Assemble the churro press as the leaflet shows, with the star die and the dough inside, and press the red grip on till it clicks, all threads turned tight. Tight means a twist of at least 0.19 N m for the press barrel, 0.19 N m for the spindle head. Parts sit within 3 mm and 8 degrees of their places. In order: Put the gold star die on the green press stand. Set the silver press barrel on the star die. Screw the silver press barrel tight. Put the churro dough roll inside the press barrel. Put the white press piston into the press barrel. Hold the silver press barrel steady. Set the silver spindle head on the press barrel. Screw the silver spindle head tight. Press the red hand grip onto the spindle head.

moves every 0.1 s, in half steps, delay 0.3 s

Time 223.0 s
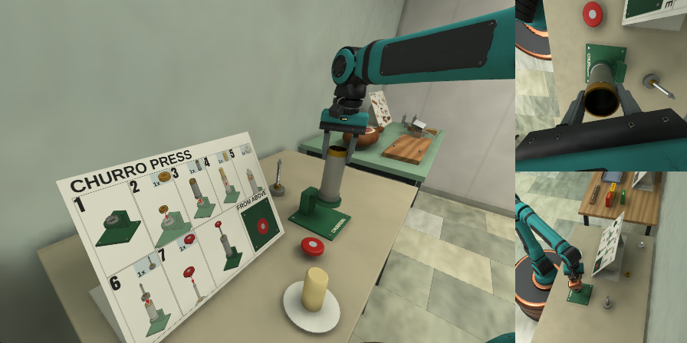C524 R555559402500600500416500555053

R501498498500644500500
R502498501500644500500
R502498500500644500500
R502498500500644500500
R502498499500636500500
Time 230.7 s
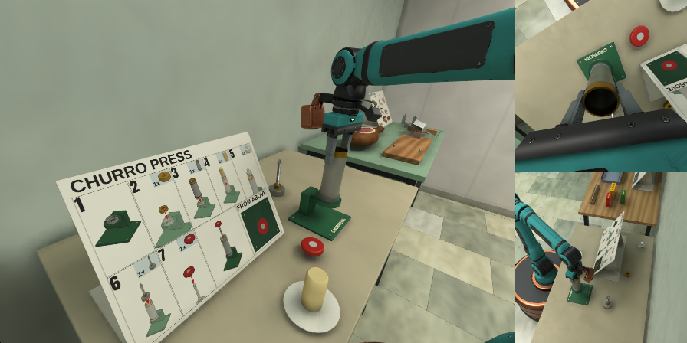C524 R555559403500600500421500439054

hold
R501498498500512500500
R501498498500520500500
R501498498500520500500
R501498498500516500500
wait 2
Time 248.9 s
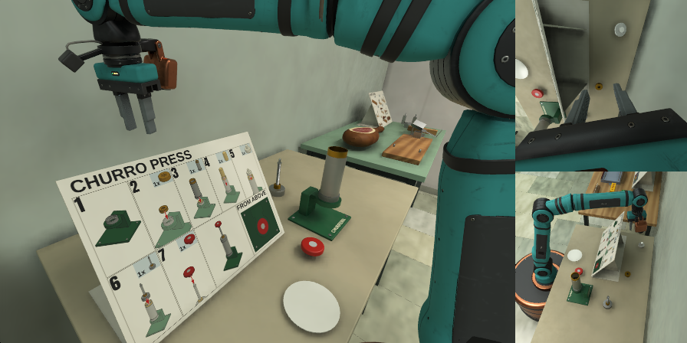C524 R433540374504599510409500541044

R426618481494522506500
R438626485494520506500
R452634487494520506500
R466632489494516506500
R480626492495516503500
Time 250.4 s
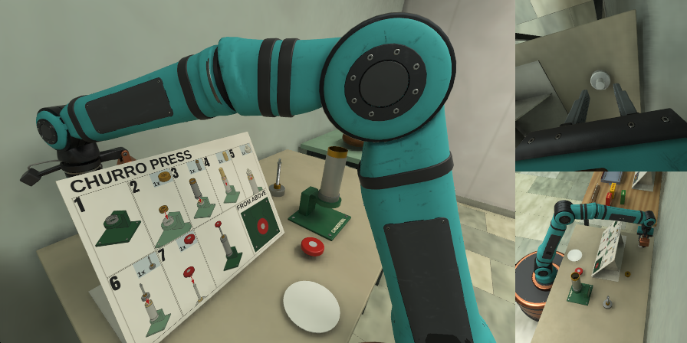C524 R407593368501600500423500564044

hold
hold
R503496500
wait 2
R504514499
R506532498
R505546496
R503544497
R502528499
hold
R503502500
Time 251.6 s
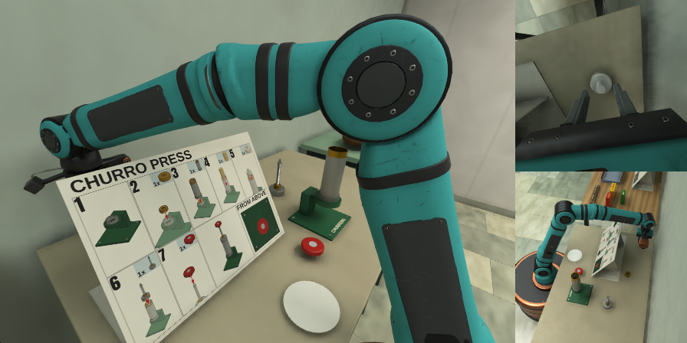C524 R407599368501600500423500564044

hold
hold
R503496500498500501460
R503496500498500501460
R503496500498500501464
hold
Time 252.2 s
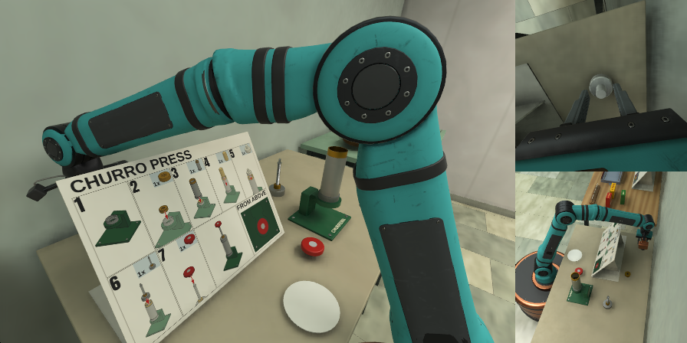C524 R407602368501600500423500564036

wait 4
R502476499
R502454499
R504420499
R508398501
R517376504
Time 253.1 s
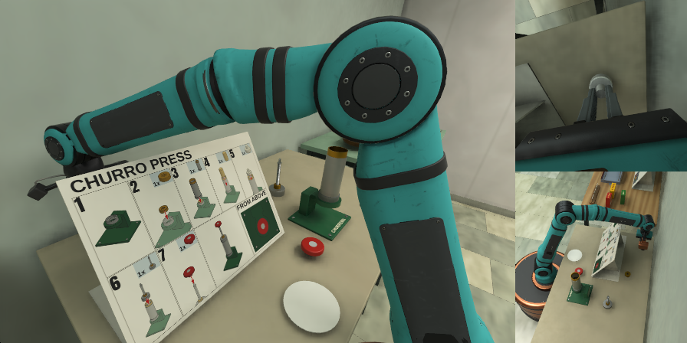C524 R407600368500600499423501564017

R526362507
R540356508
R553356510
R567364514
R578368518
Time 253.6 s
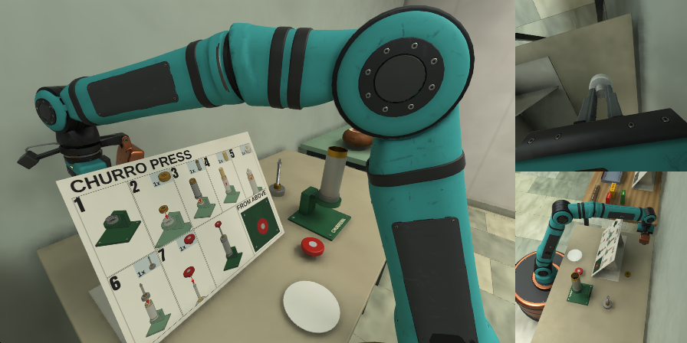C524 R409581368500600499423500564017

R588378521
R597384523
R606394524502500499500
R614402527
R621410526
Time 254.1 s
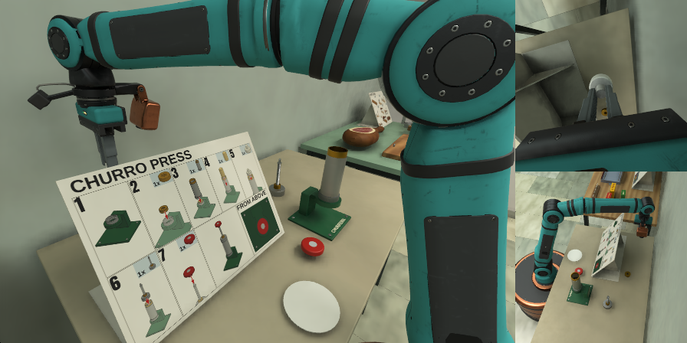C524 R422554371500600499423500564017

R627418530
R631426529
R635434530
R638440531500502500500
R639446532
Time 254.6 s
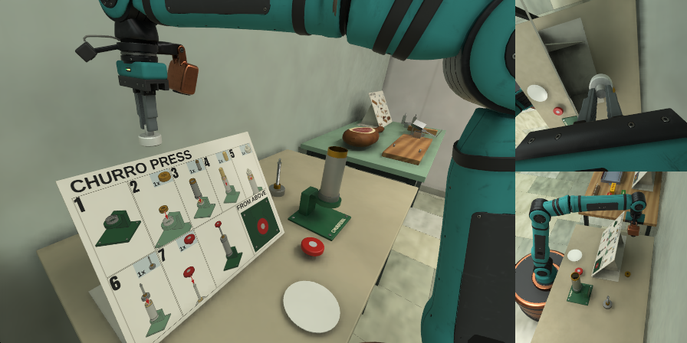C524 R445535376500600500423500564017

R642454532
R643460533
R646468533
R646472533
R648478535
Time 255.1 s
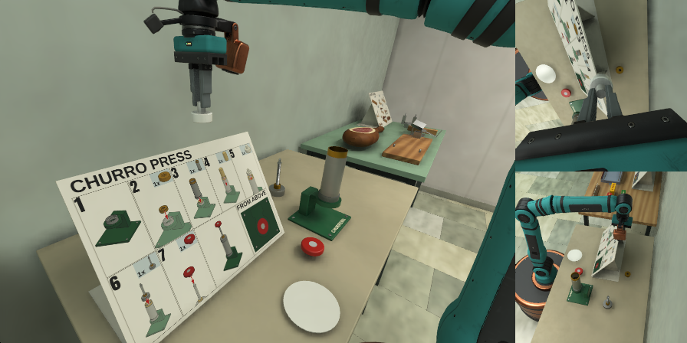C524 R472523383499600499424500565017

R648484535
R648492535
R649498533
R649506533
R648514535
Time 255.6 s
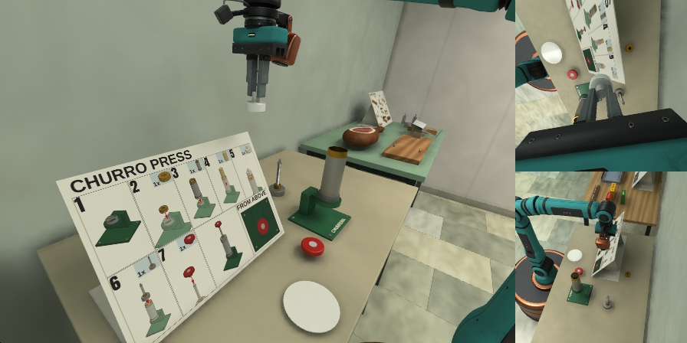C524 R501518390499600499424500565017

R645524534
R642534534
R634550531
R620562527
R593574520
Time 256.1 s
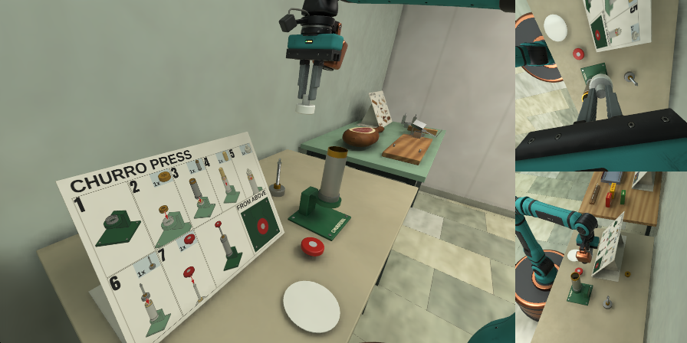C524 R531519397499600499424500565017

R564578514
R536572509
R517558504
R506536500
hold
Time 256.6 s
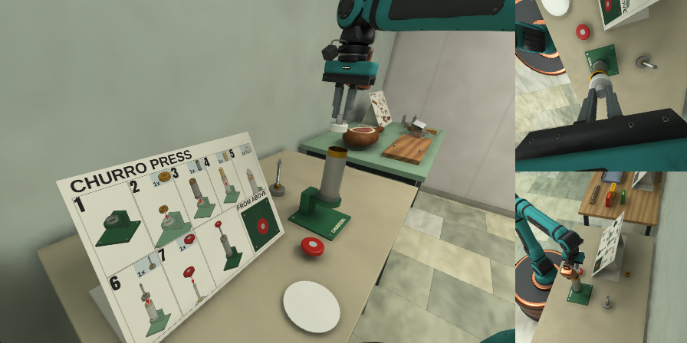C524 R554533402499600499424500565017

hold
hold
hold
hold
hold
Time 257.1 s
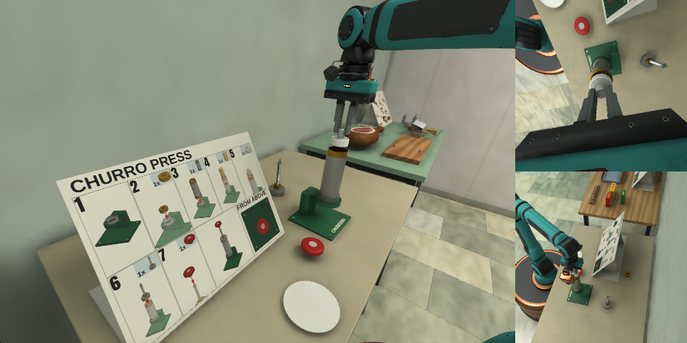C524 R555540403500600500424500565017

hold
hold
R500498497
hold
hold
R500508497
R500516497
R500524497
R500524497
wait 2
R502500499
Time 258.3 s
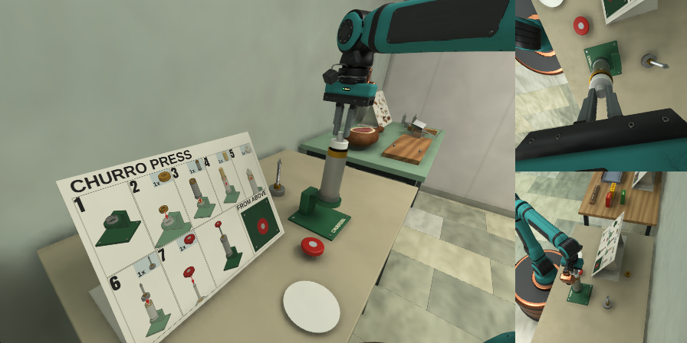C524 R555542403500600500424500565017

hold
hold
R502512499
R502524499
R500536497
R500538497
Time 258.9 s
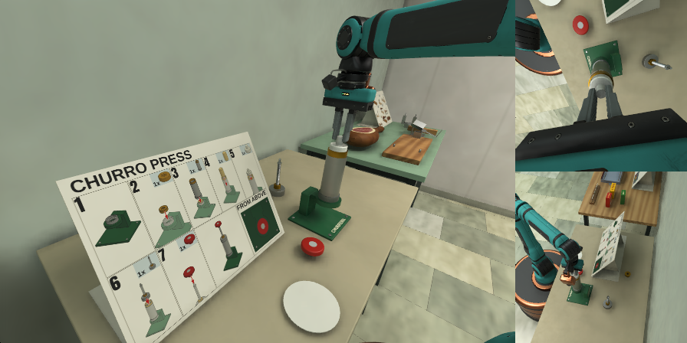C524 R555544403500600500424500565017

R500538497
R502534499
R502524499
hold
hold
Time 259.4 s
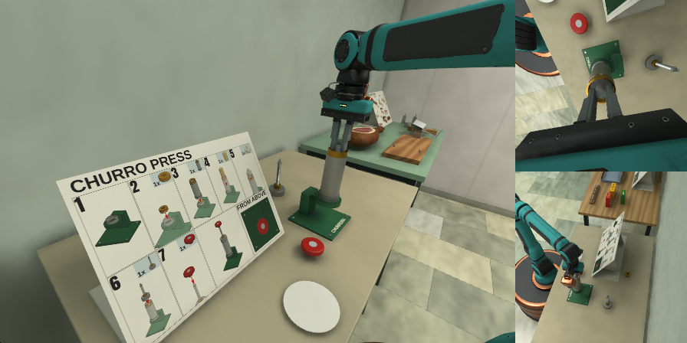C524 R555553403500600500424500565017

hold
hold
R500498497500502500510
R500498497500502500505
hold
R500498497500500500500
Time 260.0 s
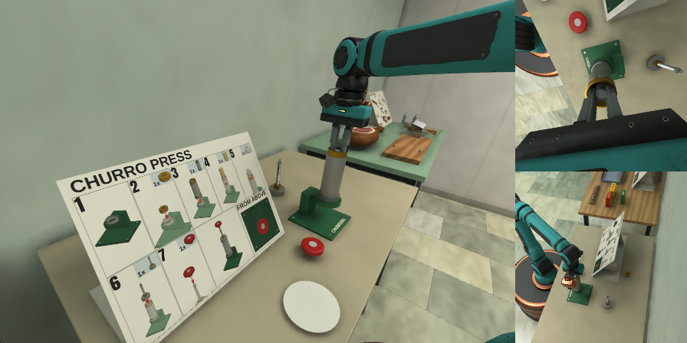C524 R555554403500600500424500565018

R502498499
hold
R502488499
R502470499
R500452497
R502442499500498500500
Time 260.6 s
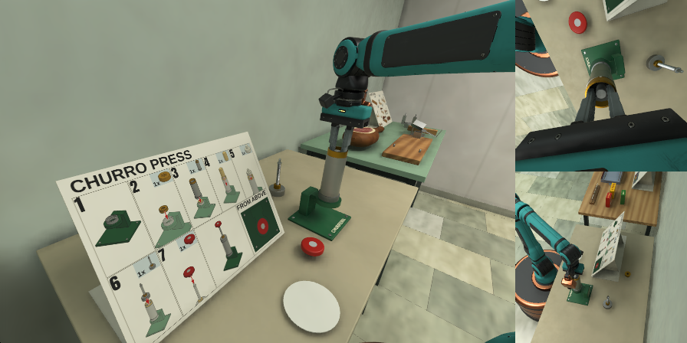C524 R555554403500600500424500565022

R495444504500494500500
R486454517500488500500
R472466532500478500504
R459480548500468500500
R453492556500460500506
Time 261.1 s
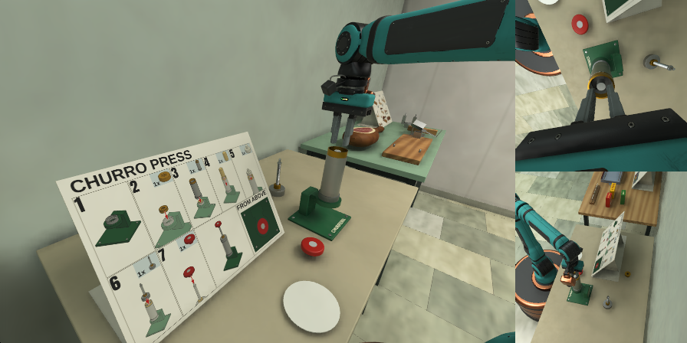C524 R555545403500600500423500564022

R448500562500456500500
R450508561500454500504
R451512557501454502500
R453516556501454502505
R453516553501452502500
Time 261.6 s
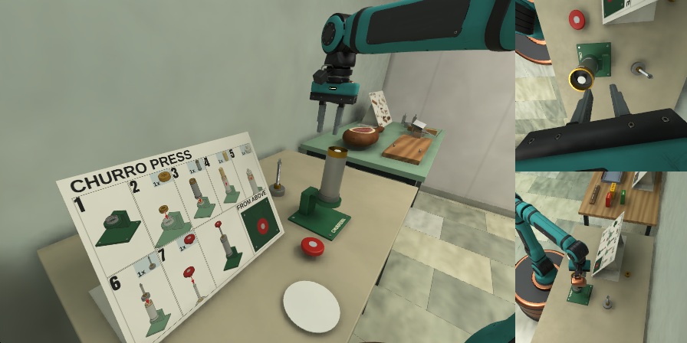C524 R546542414500600499410501543036

R457520552500452500503
R458522550500452500500
R459526550500454500500
R458528549502454502500
R458532548502452502500
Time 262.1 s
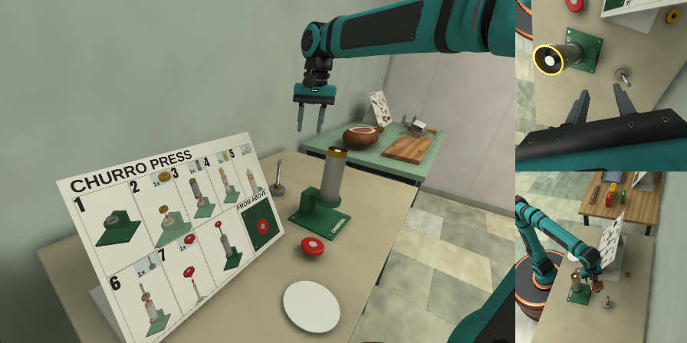C524 R538545424500600499401500514044

R459536548502452502500
R460544547500452500500
R460552549500454500500
R464562542500456500500
R469570534502458501500
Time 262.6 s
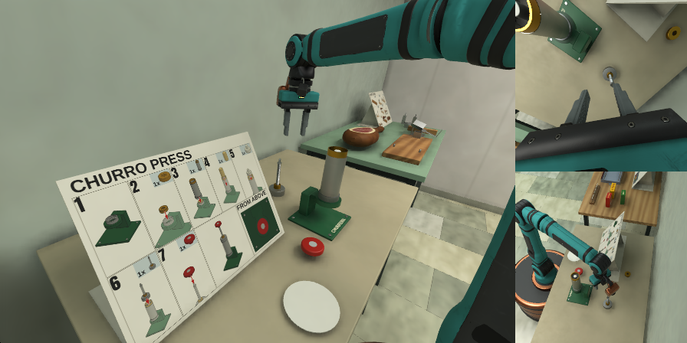C524 R529552435500600500402500481044

R481572520500468500500
R490562511502480501500
R496546503
hold
hold
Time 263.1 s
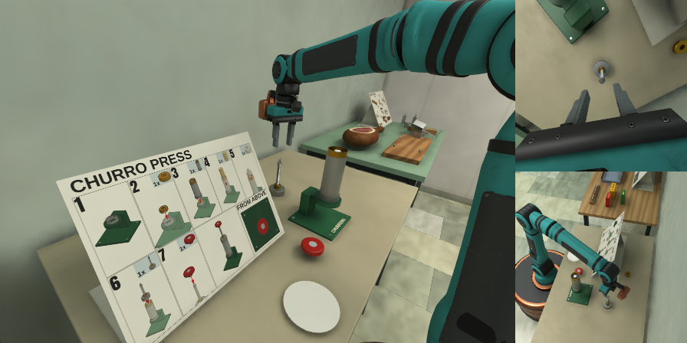C524 R522566443501600500413500450044

R501500498500500500500
hold
hold
hold
hold
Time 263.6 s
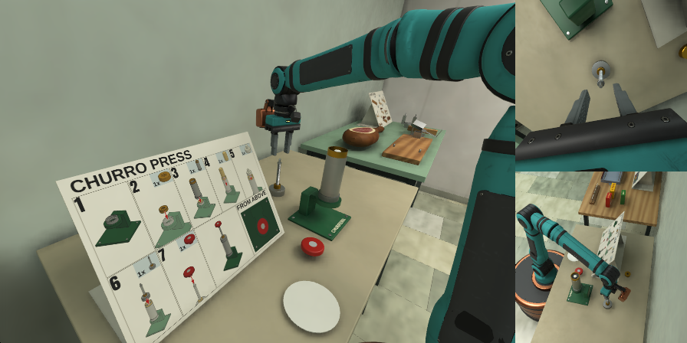C524 R521571444500600500414500448044

R502514497
R502532497
R502552497
R501560498
R501564498
R501562498
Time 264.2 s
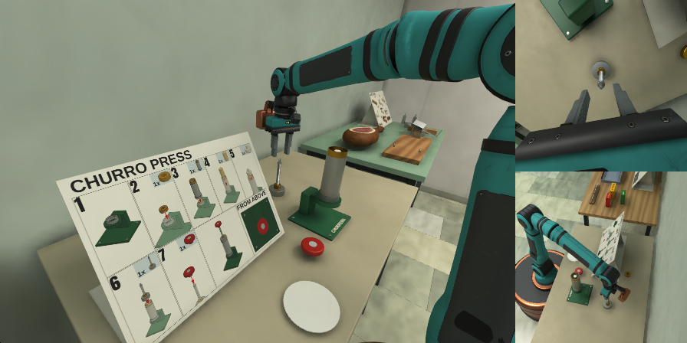C524 R522573443500600500414500448044

R501556498
R501544498
R501528498
hold
hold
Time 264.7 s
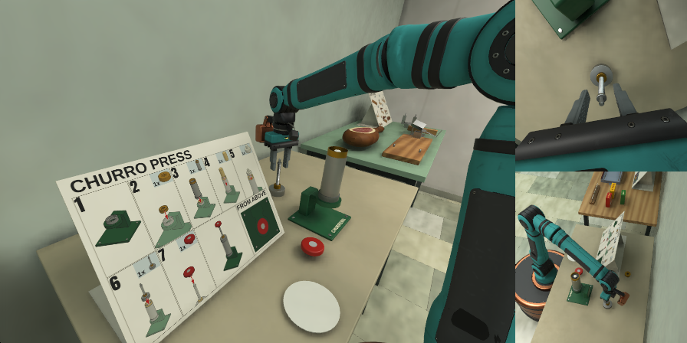C524 R522587444500600500414500448044

hold
hold
R499498497500500500460
R499498497500500500460
R499498497500500500465
hold
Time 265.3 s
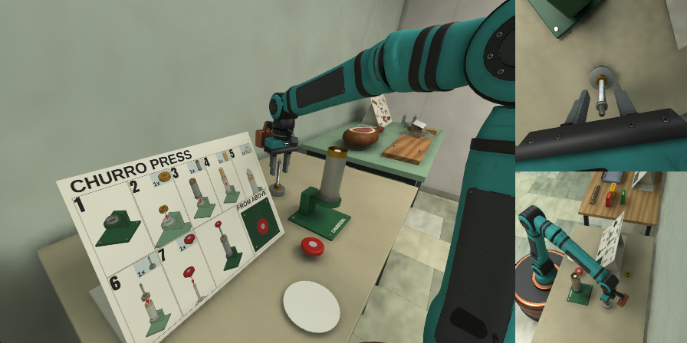C524 R522590444500600500414500448044

hold
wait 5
R501478498
R501458498500498500500
R502428497500486500500
R503406495500472500500
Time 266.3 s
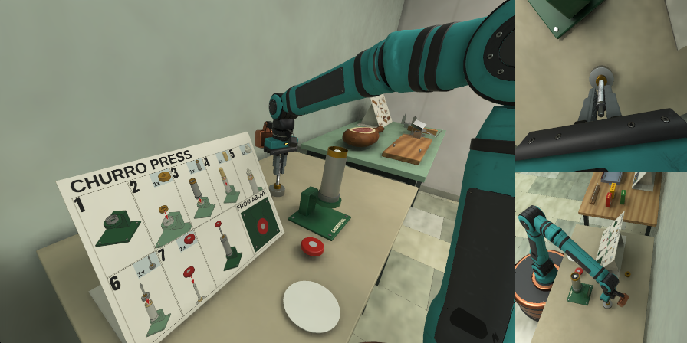C524 R522590443501600500414500448015

R506392490500458500500
R510384485500448500500
R517388478500442500500
R520394475500438500500
R522402471500438500500
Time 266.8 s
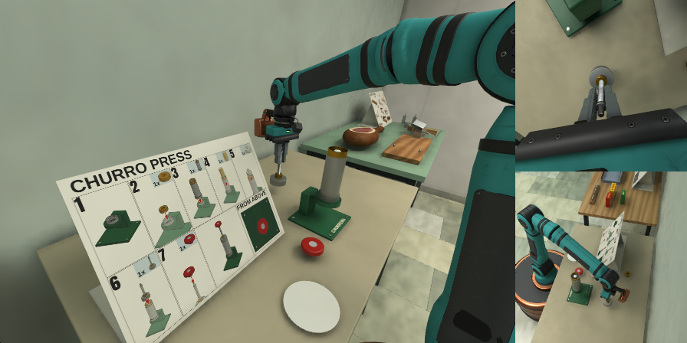C524 R522577443501600500421500438015

R524406469500438500500
R526412467500438500500
R528416463500438500500
R530420462500440500500
R531424459500440500500
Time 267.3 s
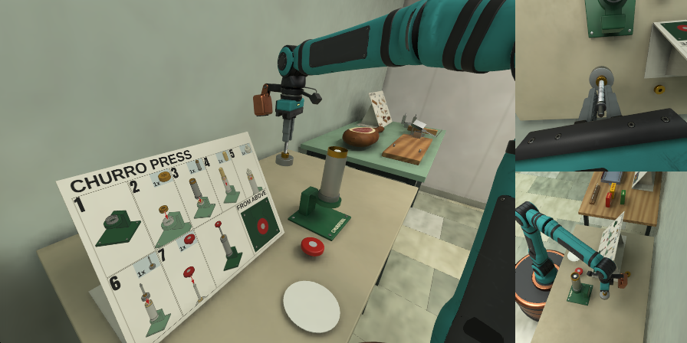C524 R527554438501600500458500409015

R534426458500440500500
R537428455498438500500
R538430452498438500500
R541432448500438500500
R544434446500438500500
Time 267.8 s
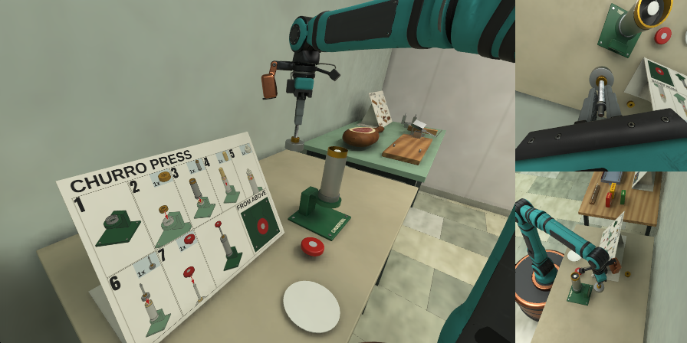C524 R533538430500600501501501400015

R547436441500438500500
R551440435500440500500
R556446431500440500500
R560458428500444500500
R559470428501448498500
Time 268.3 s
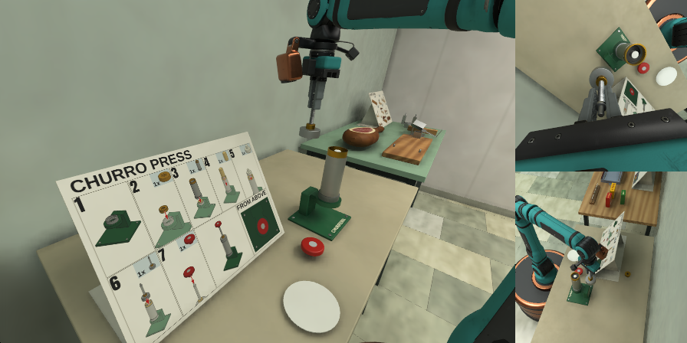C524 R540527421500600500540500408015

R549492437500458497500
R540512450499466499500
R526530466499474499500
R515538481500482500500
R507538489500488500500
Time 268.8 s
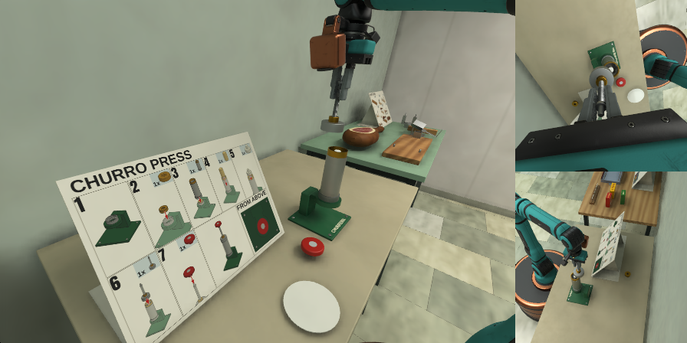C524 R553519406500600501573500432015

R503532495
R500520497
hold
hold
hold
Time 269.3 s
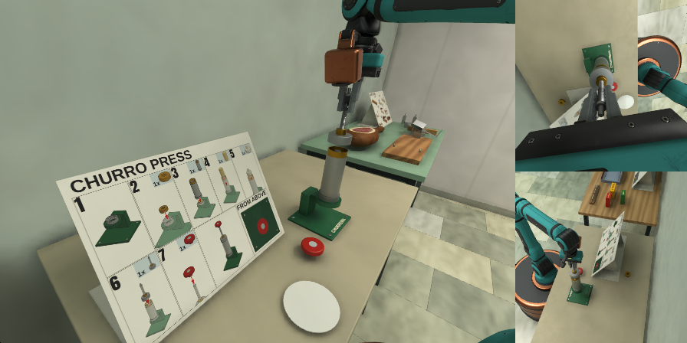C524 R555526403500600500580500440015

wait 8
R504506499
R504516499
R504524499
R502524499
R502516499
hold
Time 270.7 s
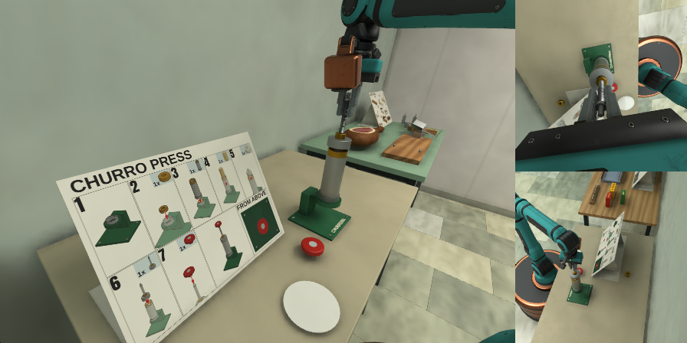C524 R555530403500600500580500441015

hold
R503502500500544500500
R503502500500586500500
R503502500500622500500
R501502501500634500500
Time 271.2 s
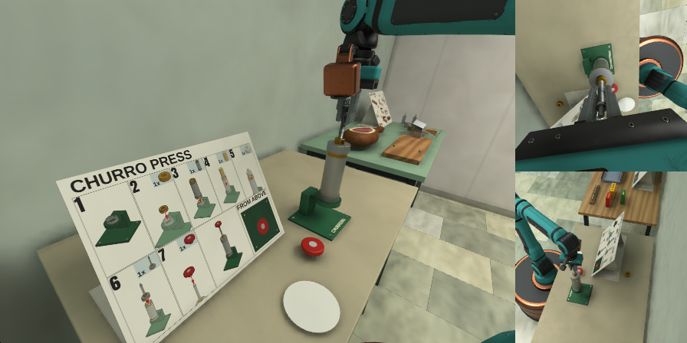C524 R555532403500600500580500440015

R502502501500638500500
R502502501500638500500
R500502502500638500500
R500502502500638500500
R500502502500638500500
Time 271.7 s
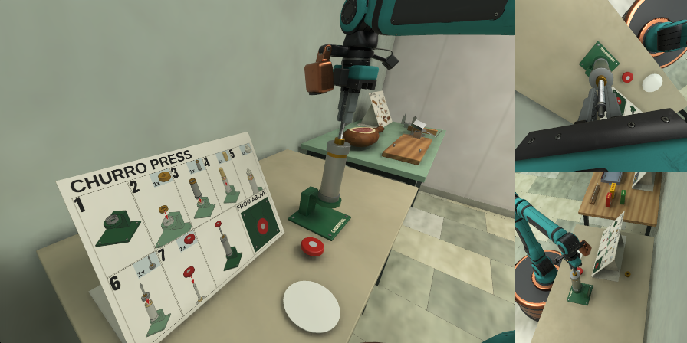C524 R555532403500600500519500402015

R501502502500638500500
R502502503500640500500
R501502504500640500500
R502502504500638500500
R503502503500638500500
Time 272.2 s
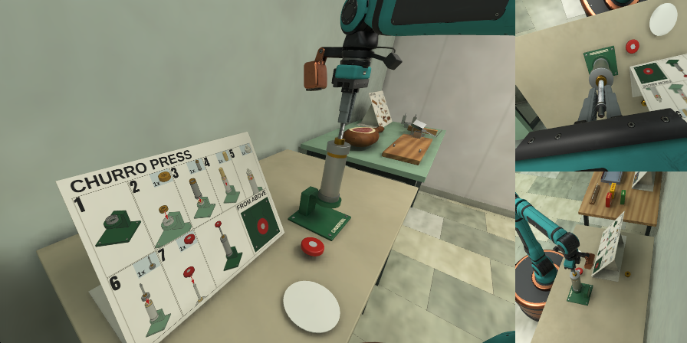C524 R555532402500600500423500436015

R503502505500638500500
R502502504500638500500
R503502504500638500500
R503502503498638501500
R505502504498640501500
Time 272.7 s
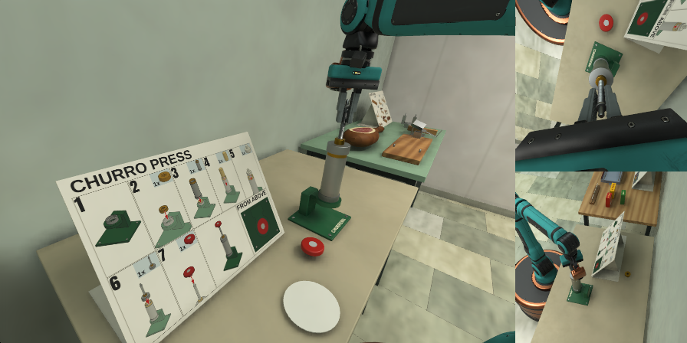C524 R555532402500600500402500518015

R504502504497640500500
R505502503498638499500
R505502502498638499500
R506502501498638500500
R504502502500638500500
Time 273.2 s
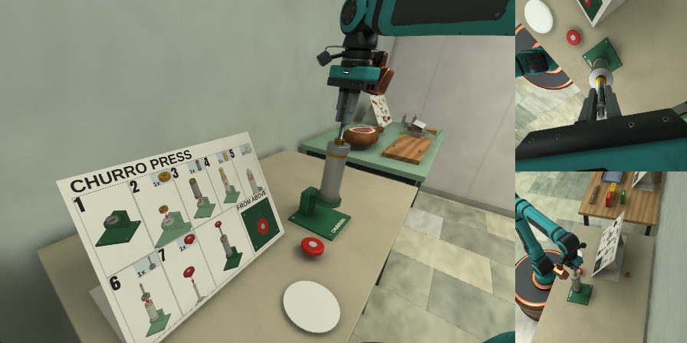C524 R555533403500600500469500595015

R504502501500638500500
R504502500500632500500
R506502501498596501500
hold
R504502501499520502500
